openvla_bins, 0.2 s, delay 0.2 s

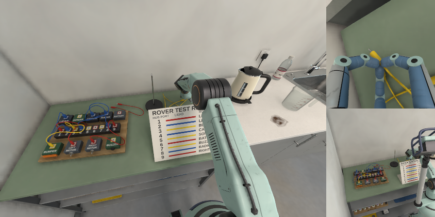R 200 -82 972, 34 28 90, -53 85 -6, 4, tips 0 -12 130, 9 4 133, -9 3 133. Base. Camera 1554, 0 -68 -73

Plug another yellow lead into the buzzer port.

128 128 127 128 128 128 0 128 130 128 127 127 128 129 128 128 128 128 128
